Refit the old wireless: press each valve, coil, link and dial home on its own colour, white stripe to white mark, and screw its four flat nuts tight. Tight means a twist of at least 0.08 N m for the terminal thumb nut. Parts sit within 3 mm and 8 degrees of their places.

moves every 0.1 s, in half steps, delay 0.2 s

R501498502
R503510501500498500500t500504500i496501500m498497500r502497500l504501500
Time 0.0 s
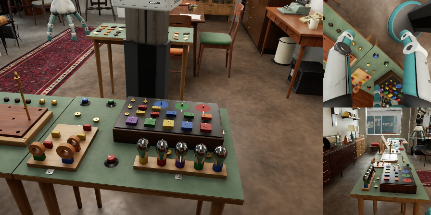C532 R400582537500600500596500471158t500410647i585472647m553573647r447573647l415472647e444442587

R508528499500496500500t500507500i493502500m496494500r504494500l507502500
R508552499500486500500t500510500i491503500m494492500r506492500l509503500
R507576501500476500500t500510500i490503500m494491500r506491500l510503500
R503586501498474501500t500509500i490504500m494491500r506491500l510504500
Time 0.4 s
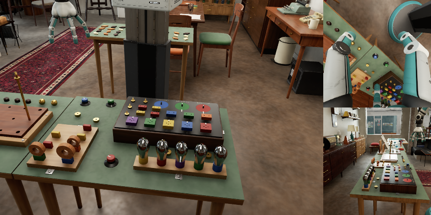C532 R401588536500600501597500476150t500417647i579474647m549567647r451567647l421474647e442445583

R501584502498478501500t500507500i490504500m494491500r506491500l510504500
R502570504498488501500t500505500i490504500m493491500r507491500l510504500
R502556504t500505500i490503500m493491500r507491500l510503500
R501534502t500506500i489503500m493491500r507491500l511503500
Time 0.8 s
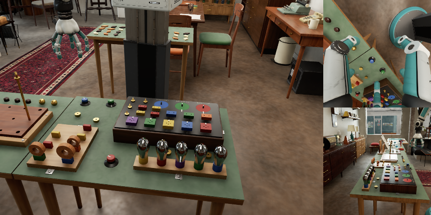C532 R402607536500600500600500491126t500427647i567479647m541557647r459557647l433479647e434455574

R501514502500500500500t500507500i489503500m493491500r507491500l511503500
Rt500508500i489503500m493491500r507491500l511503500
Rt500509500i489504500m493491500r507491500l511504500
Rt500509500i489504500m493490500r507490500l511504500
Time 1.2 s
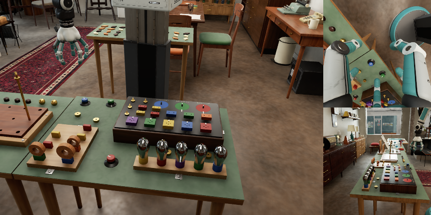C532 R402611536500600500600500491103t500435647i555482647m533546647r467546647l445482647e432458572

Rt500509500i489504500m493490500r507490500l511504500
Rt500509500i489504500m493490500r507490500l511504500
R500496504t500510500i488504500m493490500r507490500l512504500
Rt500511500i488504500m493490500r507490500l512504500
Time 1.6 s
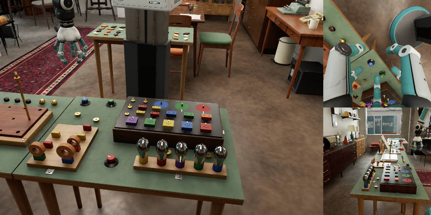C532 R402611536500600500600500491078t500446647i542486647m525535647r475535647l458486647e432458572

Rt500511500i488504500m493490500r507490500l512504500
Rt500511499i494502499m496495499r504495499l506502499
Rt500511499i494502499m496495499r504495499l506502499
Rt500512500
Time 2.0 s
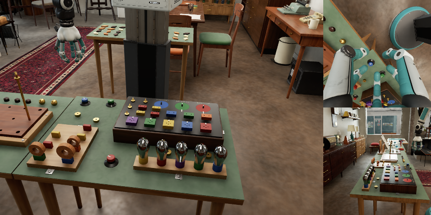C532 R402611537500600500600500491052t500459647i530491647m518525647r482525647l470491647e432458572

R501502502i499500500m500499500r500499500l501500500
R501512502t500503499i493502498m496494498r504494498l507502498e500514500
R501530502t500501500i500500501m500500501r500500501l500500501e500532500
R501544502t500503500i499500500l501500500e499544498
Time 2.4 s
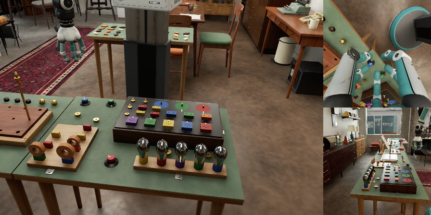C532 R402612537500600500600500491040t500470647i527492646m516522646r484522646l473492646e432459572

R500548500t500507498i494502497m496495497r504495497l506502497e498548496
R501546502t500501500i501500500m500501500r500501500l499500500e498546496
R501538502t500499500i501500500m500500499r500500499l499500500e500540500
R501524502t500499501i504499502m502503502r498503502l496499502e505530507
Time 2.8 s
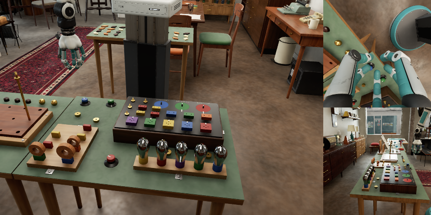C532 R402623536500600500600500491032t500474645i522493645m513519645r487519645l478493645e431469571

Ri502499501m502502501l498499501
Rm501501501r499501501
hold
hold
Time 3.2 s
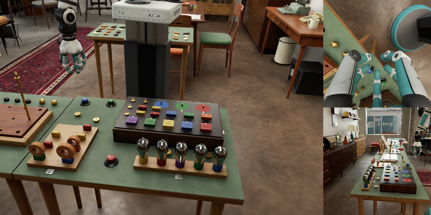C532 R402626536500600500600500491037t500473646i526492646m516522646r485522647l474492646e432473572

hold
B501501500
B507505500
B517511500
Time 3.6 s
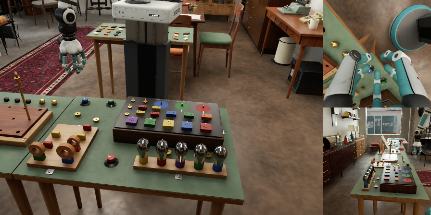C532 R402626536500600500600500491038t500473646i526492646m516522647r484522647l474492646e432473572

B527518500
B535524500
R503500497 B541528500
B545530500
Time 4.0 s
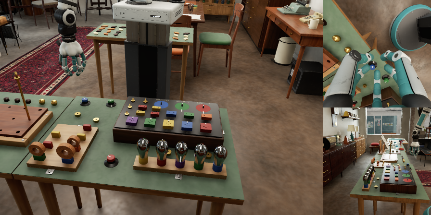C532 R405626525500600500600500491038t500473646i526492646m516522647r484522647l474492646e436473560

B546532500
B546532500
B544530500
B540526500
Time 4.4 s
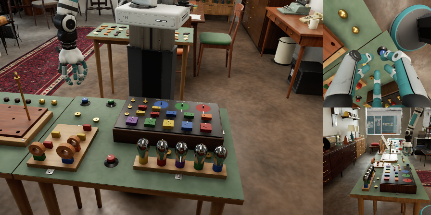C532 R413626501500600500600500491038t500473646i526492646m516522647r484522647l474492646e443473537

B533522500
B525517500
B516511500
hold
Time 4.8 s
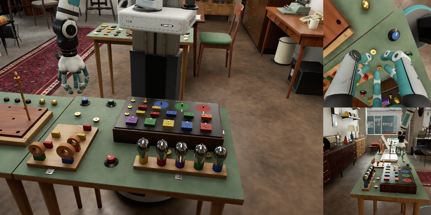C532 R418626484500600500600500491038t500473646i526492646m516522647r484522647l474492646e448473520

hold
hold
hold
hold
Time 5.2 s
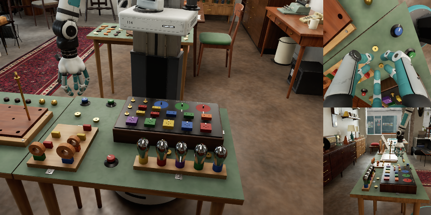C532 R418626483500600500600500491038t500473646i526492646m516522647r484522647l474492646e449472519

hold
hold
hold
R496514502
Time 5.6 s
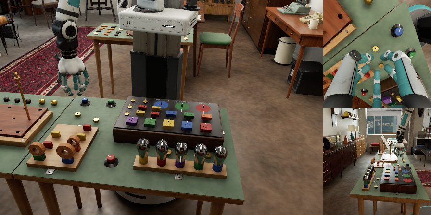C532 R418626482500600500600500491038t500473646i526492646m516522647r484522647l474492646e449473518

R494532501
R494552501
R496566500
R498574501
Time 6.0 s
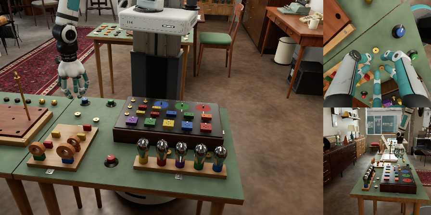C532 R417633482500600500600500491038t500473646i526492646m516522647r484522647l474492646e446478515

R499572503
R501562502
R501550502
R501536502
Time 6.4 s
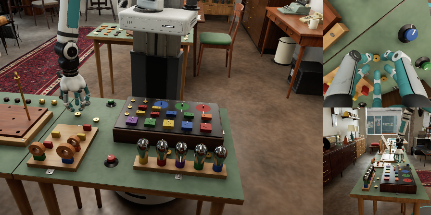C532 R417648482500600500600500491038t500473646i526492646m516522647r484522647l474492646e440490509

R501526502
R501512502
hold
R501498502
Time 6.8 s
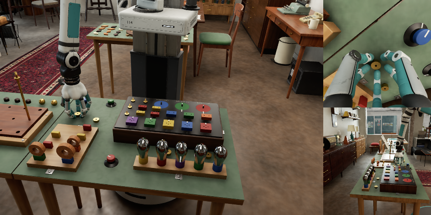C532 R417655482500600500600500491038t500473646i526492646m516522647r484522647l474492646e438495507

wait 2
R500502500
R500504500
hold
R501502502
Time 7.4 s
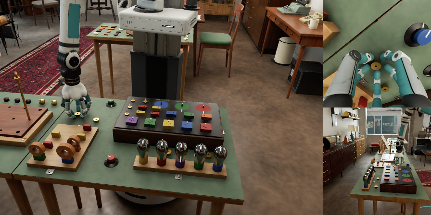C532 R417655482500600500600500491037t500473646i526492646m516522647r485522647l474492646e438496507

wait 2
R499498503t500503500i497501500m498498500r502497500l503501500
R499494503t500506500i494502500m496495500r504495500l506502500
Rt500509500i491503500m494492500r506492500l509503500
Rt500511500i489503500m493490500r506491500l511503500
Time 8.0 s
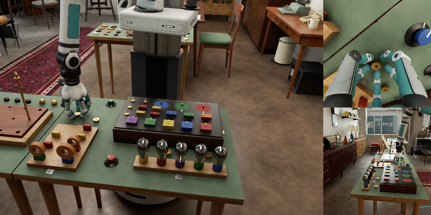C532 R417655482500600500600500491033t500476646i524492646m515520647r486520647l476492646e438495507

Rt500503499i495502498m497495498r503495498l505502498
Rt500508495i488504493m493490492r508489492l512504492
Rt500514490i481506486m488484485r512482484l520506485
R501496502t500510494i487504492m491489492r509487491l515505491
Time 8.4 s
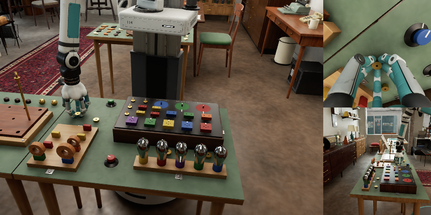C532 R417654482500600500600500491020t500481646i517494646m511514646r490515647l482494646e438495507

R503482503m492491493r508488492l514504492
R510466502500498500500r507488493
R532450503500490500500r507488492
R555444506500480500500
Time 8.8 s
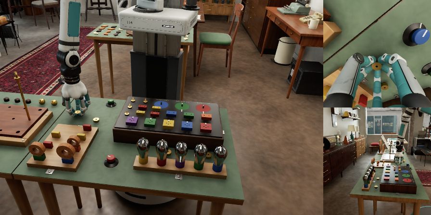C532 R418651482500600500600500491019t500482646i516494645m510513645r490514645l482495645e440492508

R579444507500462500500
R597450508500446500500t500511494i486505492m491489492r509486491l516504491
R604456509500436500500t500513492i484506490m490487490r510484489l518505489
R607462510500430500500t500515491i482506488m488485489r511482487l520505487
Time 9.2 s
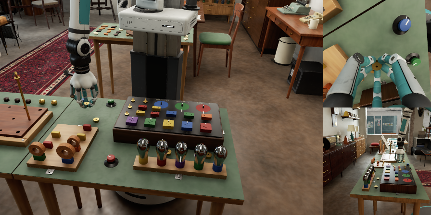C532 R434639483500600500598501518019t500482645i516494645m510513645r490514645l482494645e451480509

R609466509501428497500
R609468509501428497500t500514492
R609468509499428498500
R607470510500430500500
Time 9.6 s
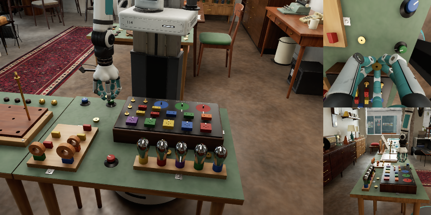C532 R457632485500600500575500566019t500482645i516495645m510513645r490514645l483494645e467471509

R602472508500440500500
R593476507499452498500
R579482507501468497500
R566490506501480497500
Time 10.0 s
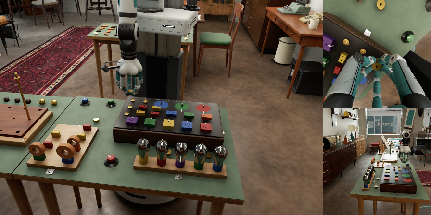C532 R480626486499600500538501592019t500482645i516495645m510513645r490514645l483494645e483465512

R548498505
R533504505499496498500
R517502504t500510495i489503494m493491494r507487492l514503492
R505500502
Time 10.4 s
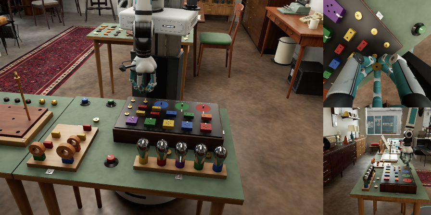C532 R491626487500600500529500596019t500482645i516495645m510513645r490514645l483494645e491464512

hold
Rt500510494
hold
hold
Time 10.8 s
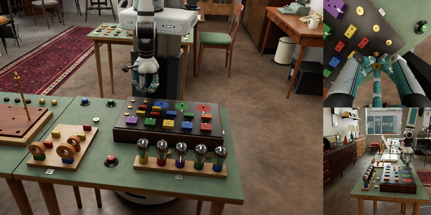C532 R492626487500600500529500596019t500482646i516495645m510514645r490514645l482494645e491464512

hold
R496498502
hold
hold
Ri489503494m493492495
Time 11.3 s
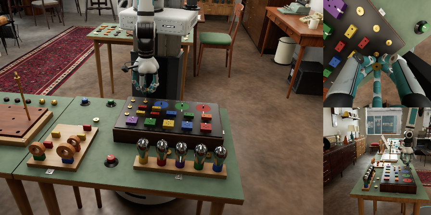C532 R492626487500600500529500596019t500482645i516495645m510513645r490514645l482494645e491464512

hold
R498504501
R497516497
R496524495
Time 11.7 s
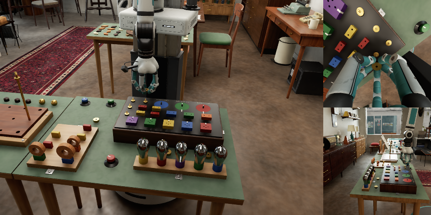C532 R492626487500600500529500596019t500482645i516494645m510514645r490514645l482494645e491465511

R495528498
R496528500
R499524503
R500516504
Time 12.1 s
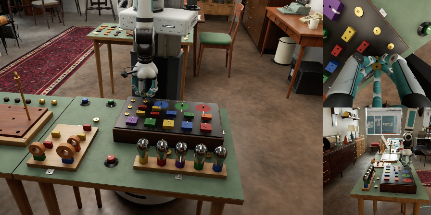C532 R491632486500600500529500596019t500482645i516494645m510514645r490514645l482494645e491470506

hold
hold
hold
R499502503
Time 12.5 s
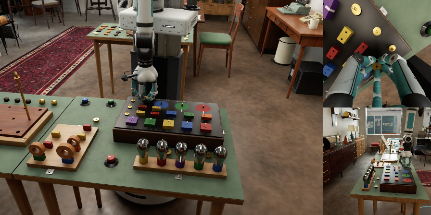C532 R491635486500600500529500596019t500482645i516494645m510514645r490514645l482494645e491472504

R499504503500506500500
R499504503500528500500
R499500503500554500500t499513493i487503492m492490493r508485490l517505490
R499500503500580500500t499514492i484504491m491488492r510484489l519505489
R499502503500598500500t499516491i482504489m490486490r511482487l521506487
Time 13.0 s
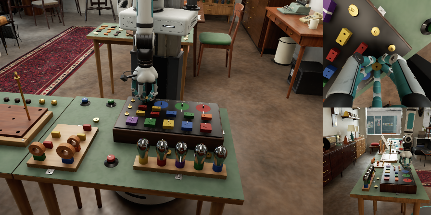C532 R491635486500600500542500591019t500482645i516494645m510514645r490514645l482494645e491472503

R499500503500604500500
R497500503500606500500t499515491
R497500503500606500500t499515491
R497500503500606500500
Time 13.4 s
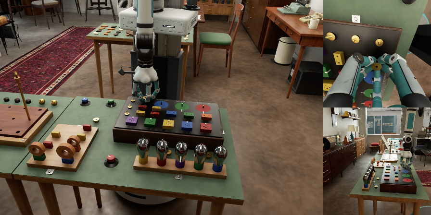C532 R491635486500600500591500541018t500482645i516494645m510513645r490514645l482495645e491472503

R497500503500606500500
R497500503500606500500
R497500503500604500500
R497500503500604500500
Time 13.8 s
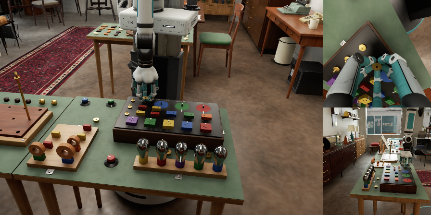C532 R491635486500600499593500463019t500482645i516494645m510513645r490514645l482495645e491472503

R497500503500606500500t499515491i483505490r510481487l521504487
R497500503500606500500
R497500503500606500500
R498500505500606500500
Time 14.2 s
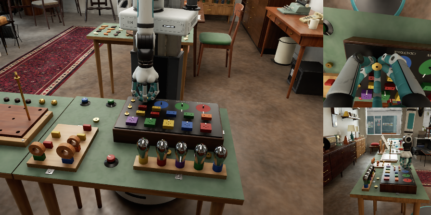C532 R491635485500600499540500408019t500482645i516494645m510513645r490514645l483495645e491472503

R498500505500606500500
R496500506500606500500
R496500506500606500500
R498500505499604498500t499515491m488487490r510480487
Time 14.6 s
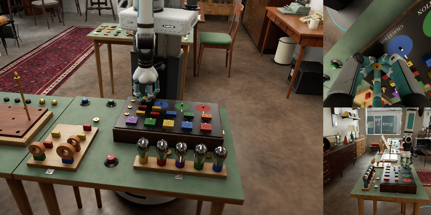C532 R491635485499600500463499407019t500482645i516495645m510513645r490514645l483495645e491472503

R498500505499604498500
R498500505500606500500
R498500505500606500500
R498500505500606500500
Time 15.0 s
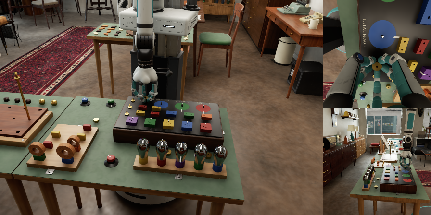C532 R491635485500600499408500461018t500482645i516494645m510513645r490514645l483494645e491472503

R498500505500606500500
R498500505500606500500
R498500505500606500500
R498500505500606500500
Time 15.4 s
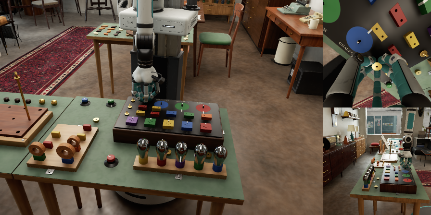C532 R491635485500600499408500538018t500482645i516494645m510513645r490514645l483494645e491472503

R500500504500606500500
R500500504500598500500
R500500504500562500500
hold
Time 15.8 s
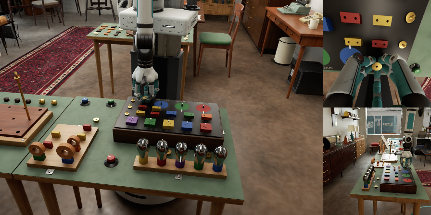C532 R491635486500600499462500592018t500482645i516494645m510513645r490514645l483494645e491472503

hold
hold
Rt500508496i491503495m494493495r505490494l511502494
R499500503500496500500t500499500i499500500m500499500r500499500l501500500
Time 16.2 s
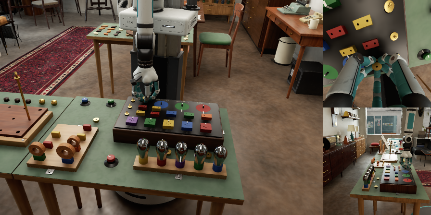C532 R491635486500600499479500598018t500482645i516494645m510513645r490514645l483494645e491472503

R499500503500494500500i501500500m500501500r500501500l499500500
R499500503500492500500m500501500r500501500
R499498503500488500500t500500499i501500500m500501500r500501500
R499494503502478499500t500499500m501501500r499501500l499500500
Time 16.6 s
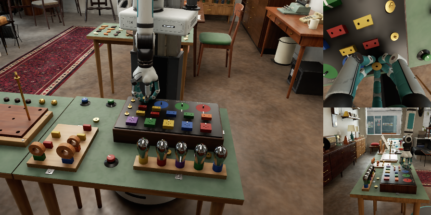C532 R491635486500600500477500597022t500480645i518494645m511515646r489515646l481494645e491472503

R499494503500456500500i501499500m501501500
R499496503500434500500i501499499l499500499
R499498503500414500500
R499498503500400500500t500500499
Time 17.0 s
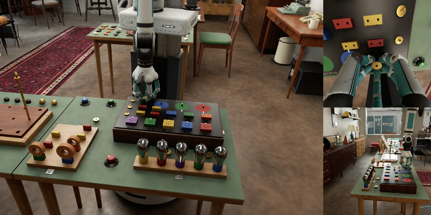C532 R491635486500600500448500585024t500479645i520493646m512516646r488516646l480493645e491472504

R499498503500394500500
R499498503499394498500i499500500
R498498501499394498500
R498500501500390500500t500501500
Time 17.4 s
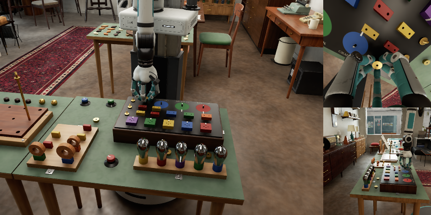C532 R491635486500600500404500527025t500479645i520493645m512516646r488516646l480493644e491472504

R499500503500390500500
R499498503500392500500
R499498503500392500500
R499498503500392500500m500499499
